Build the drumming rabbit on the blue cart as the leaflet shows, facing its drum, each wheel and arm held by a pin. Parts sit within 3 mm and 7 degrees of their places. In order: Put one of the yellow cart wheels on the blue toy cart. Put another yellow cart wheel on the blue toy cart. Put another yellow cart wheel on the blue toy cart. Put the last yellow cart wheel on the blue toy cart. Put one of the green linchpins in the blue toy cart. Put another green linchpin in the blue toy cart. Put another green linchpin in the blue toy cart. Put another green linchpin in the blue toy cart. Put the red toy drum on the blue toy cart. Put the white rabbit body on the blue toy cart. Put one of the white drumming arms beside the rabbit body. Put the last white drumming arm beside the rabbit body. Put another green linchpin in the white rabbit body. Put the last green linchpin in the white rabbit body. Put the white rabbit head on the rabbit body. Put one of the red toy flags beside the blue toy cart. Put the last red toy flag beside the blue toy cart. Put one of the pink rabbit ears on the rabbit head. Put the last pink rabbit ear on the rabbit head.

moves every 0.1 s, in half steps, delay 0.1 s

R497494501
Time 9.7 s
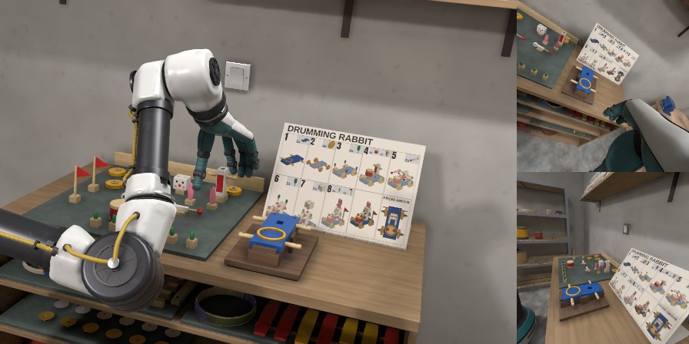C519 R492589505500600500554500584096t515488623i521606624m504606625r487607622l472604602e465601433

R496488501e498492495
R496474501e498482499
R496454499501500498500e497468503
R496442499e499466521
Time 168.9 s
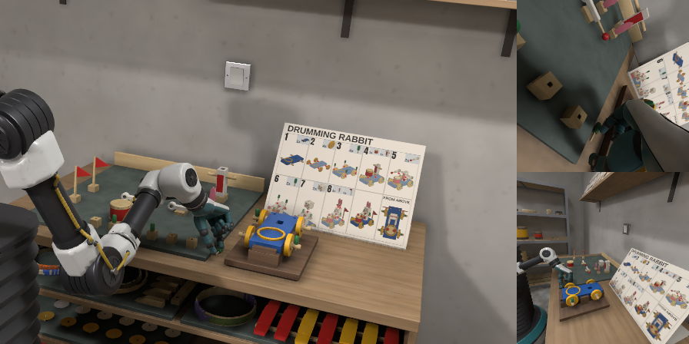C519 R491666591539589478532509594020t515522624i515571626m506543574r490540566l479539560e433646512

Ri500500499
Ri500501499
hold
hold
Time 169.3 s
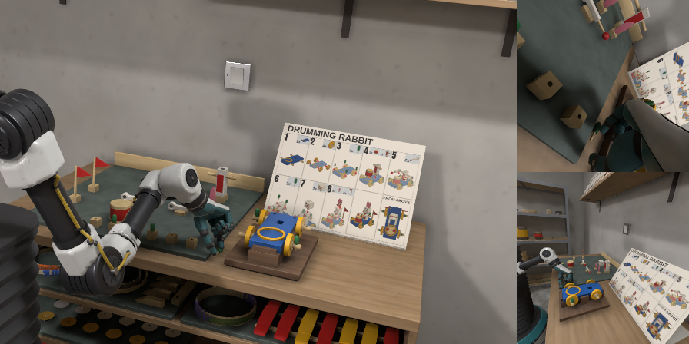C519 R491666591539589478532509594020t515522624i515571625m506543574r490540566l479539560e433646512

hold
R496492501
R492488499
R489492500
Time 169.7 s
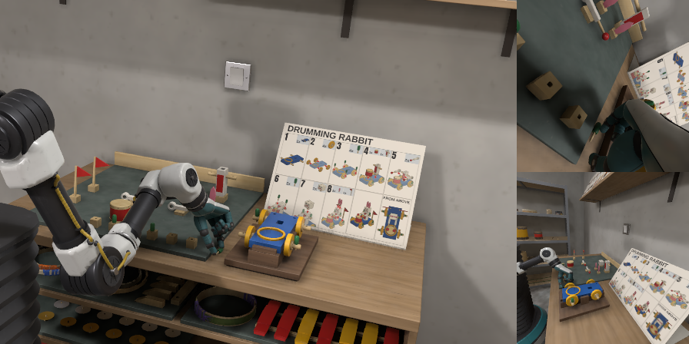C519 R491666592539589478532509594021t515522624i515572625m506543574r490540566l479539560e433646513

R487500500
R492504499
R498502499
R503498497
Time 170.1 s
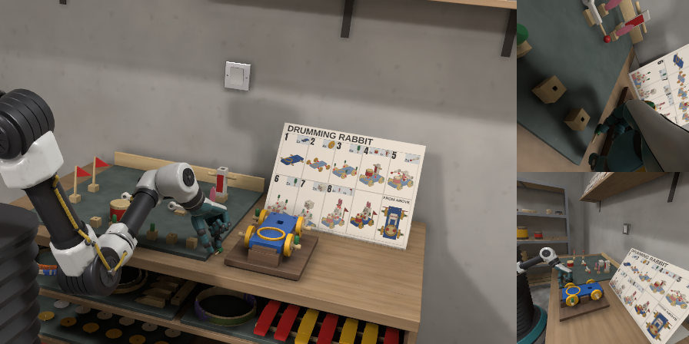C519 R489666592539589478532509594021t515522624i515572625m506543574r490540566l479539560e432646513

R505496498
R506494496
R505496498
R505496498
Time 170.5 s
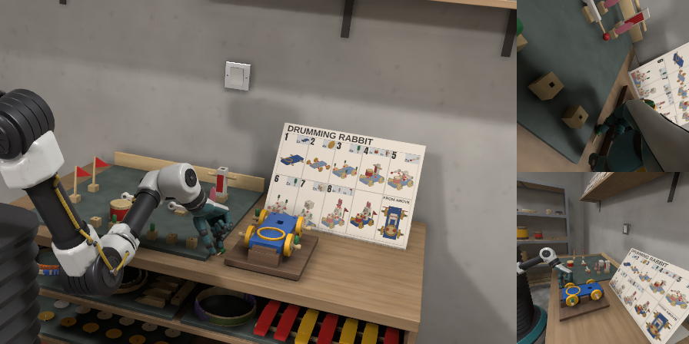C519 R491666591539589478532509594021t515522624i515572625m506543574r490540566l479539560e433646512

R505496498
R508496496
R508496496
R506498496
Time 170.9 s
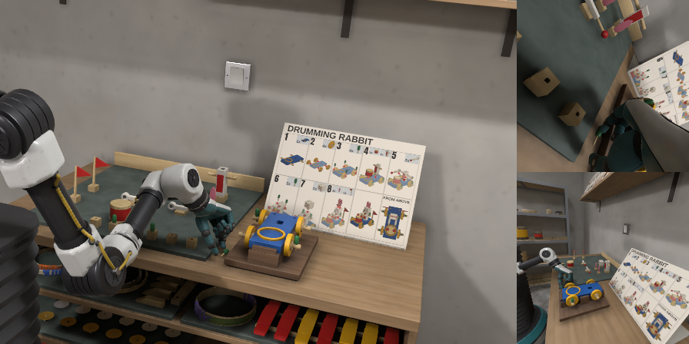C519 R493666591539589478532509594021t515522624i515572625m506543574r490540566l479539560e435646511

R505498498
hold
hold
hold
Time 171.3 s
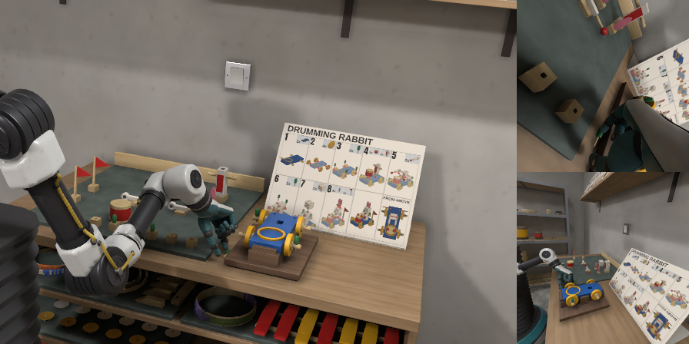C519 R494667591539589478532509594021t515522624i515572625m506543574r490540566l479539560e436645511

R498494499
R498492499
R498486499
R498484499
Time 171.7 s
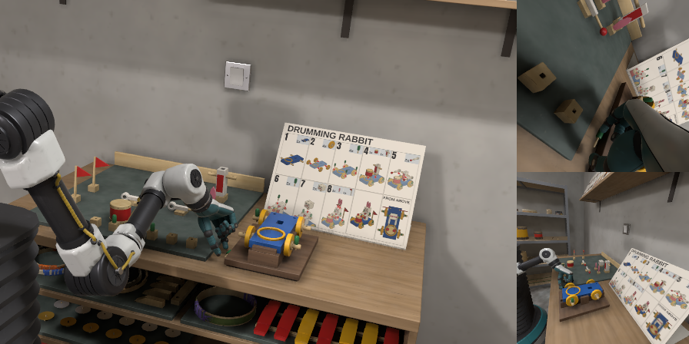C519 R494666591539589478532509594021t515522624i515572625m506543574r490540566l479539560e436645511

hold
R497492497
hold
hold
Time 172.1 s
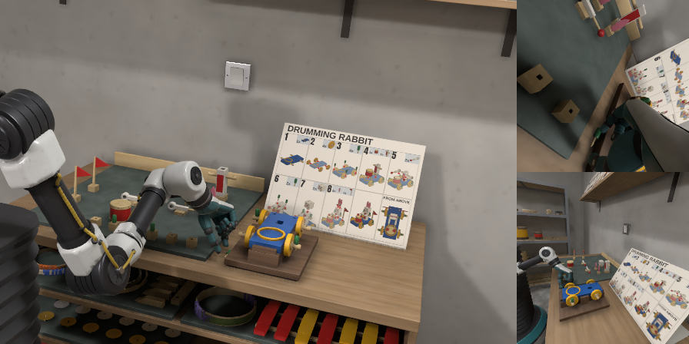C519 R494664590539589478532509594021t515522624i515572625m506543574r490540566l479539560e436645511

R498498499
R500498500503500499500t500495500i500505500
R503498503507500498500
R508498503509500499500
R509498503510500497500
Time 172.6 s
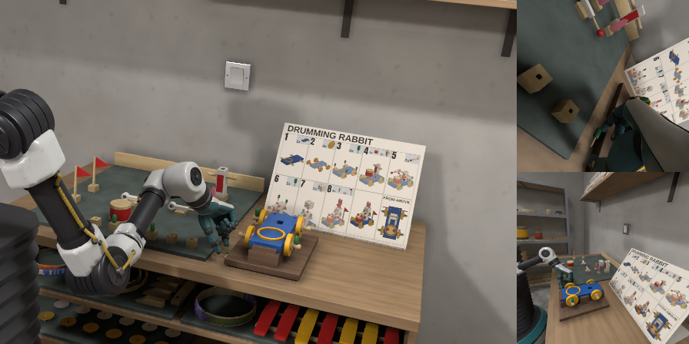C519 R494665591539590480532507594027t515518624i515576625m506543574r490540566l479539560e437645510

R508498503510500497500
R507500505510500497500
R508498503511500500500
R508498503509500499500
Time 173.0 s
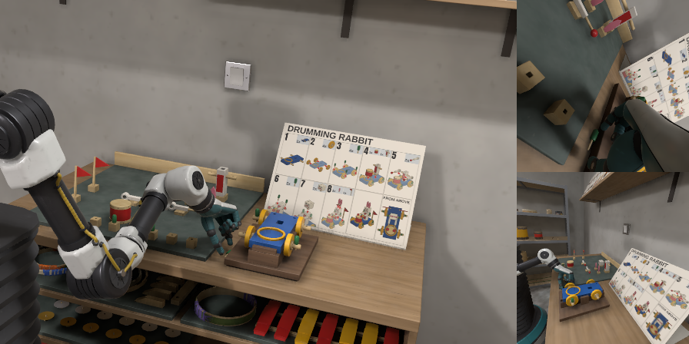C519 R496665592541590486532500595028t515517624i515577625m506543574r490540566l479539560e438645507

R506496502509500499500
hold
hold
R498498499
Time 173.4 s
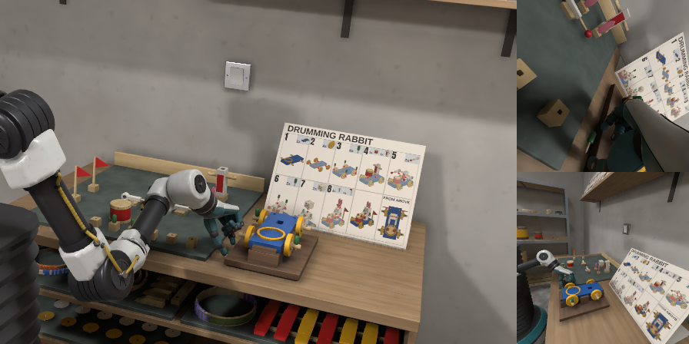C519 R498665593541591490532496595028t515517624i515577625m506543574r490540566l479539560e439645506

hold
hold
hold
hold
hold
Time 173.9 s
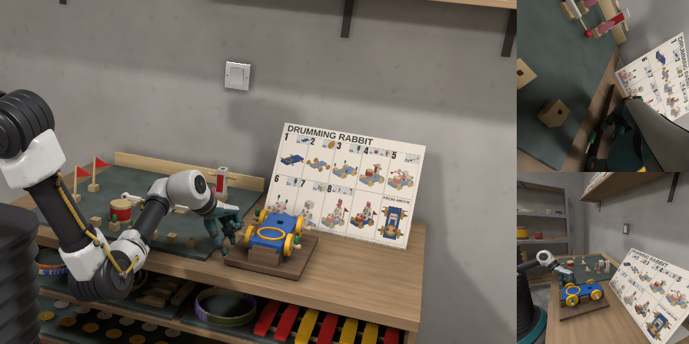C519 R498665593541591490532496595028t515517624i515577625m506543574r490540566l479539560e439645506

hold
hold
R498504499
R497510501499500497500i499500501
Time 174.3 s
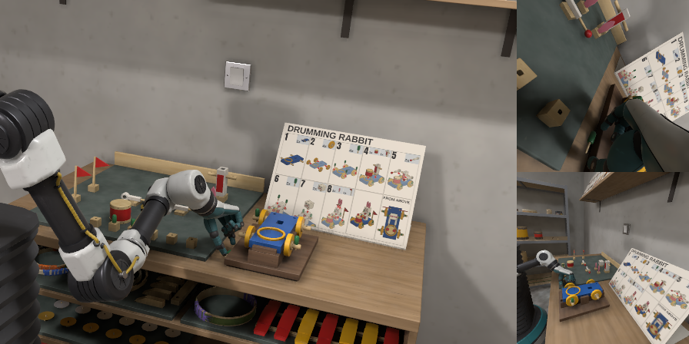C519 R498665593541591490532495595028t515517624i515576625m506543574r490540566l479539560e439645506

R497518501
R498522499i500502501
R501526498
R503526497
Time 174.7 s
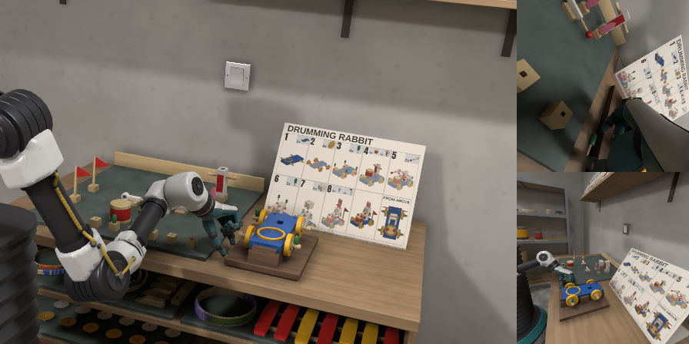C519 R497668593542590490532495595028t515517624i515577626m506543574r490540566l479539560e438646505

Ri501501500
R501500498
hold
Ri499502500
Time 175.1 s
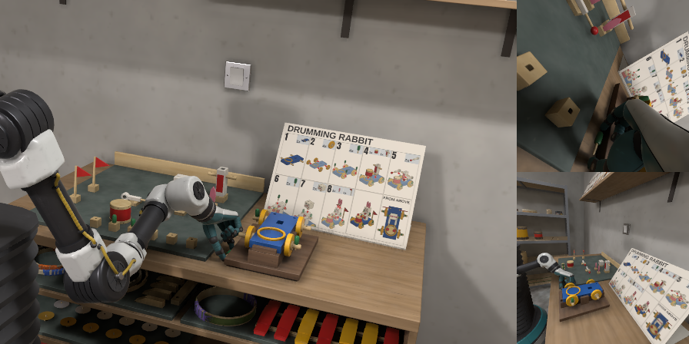C519 R498669593542590490532496595028t515517624i516577626m506543574r490540566l479539560e438646506

Rt501500500
hold
hold
R498482499
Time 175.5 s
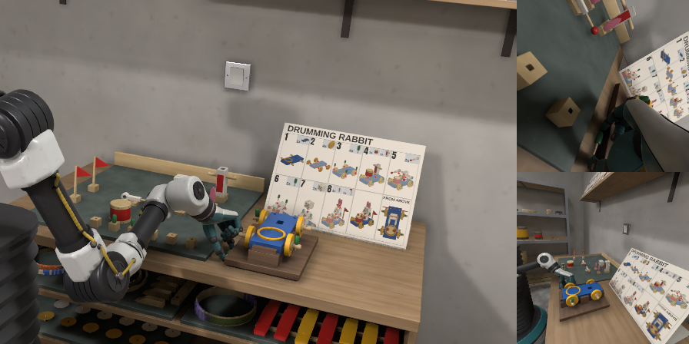C519 R497669593542590490532496595028t515517624i516577626m506543574r490540566l479539560e438646506

R493462495500502500500i498502499
R486446474500508500500
R477446445498514499500i499500499
R470456417497518497500
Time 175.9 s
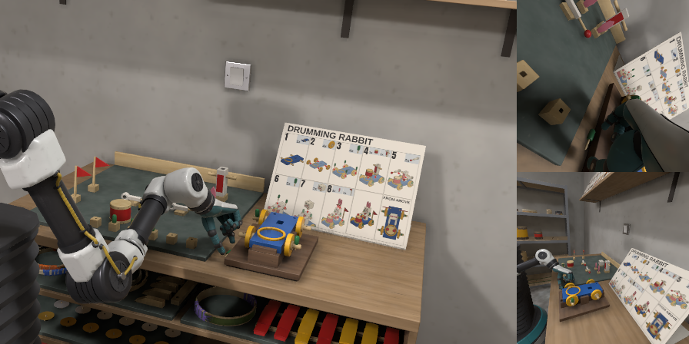C519 R496662588541590487536496593029t515516624i514578625m506543574r490540566l479539560e439646503

R465466401495520496500i501499501
R464484392493524495500
R465496390493524495500
R465504390493524495500
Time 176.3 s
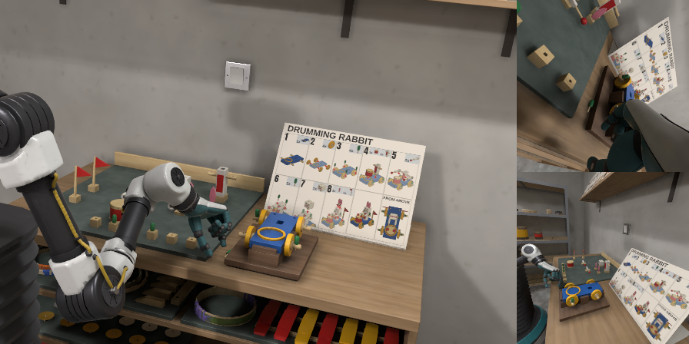C519 R489658568542588479549498587029t515517624i515578626m506543574r490540566l479539560e437647487

R466506394495524496500
R470506411495520496500
R478504431497516497500
R486500461
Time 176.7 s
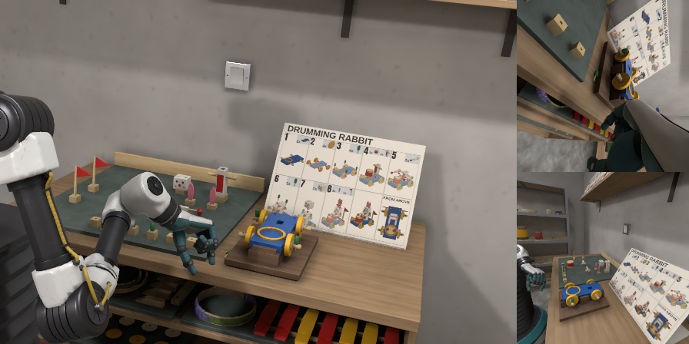C519 R484659550541587472560498580029t515517624i515577626m506543574r490540566l479539560e435645471

R493500485498504499500
hold
hold
hold
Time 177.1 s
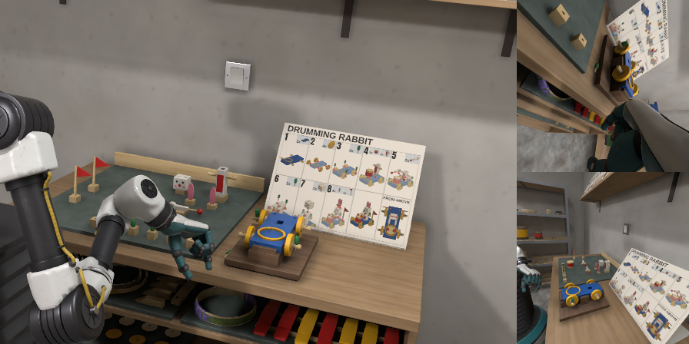C519 R483660548540587470562498579029t515517624i515577626m506543574r490540566l479539560e434644470

hold
hold
R499498504
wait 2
R497498501
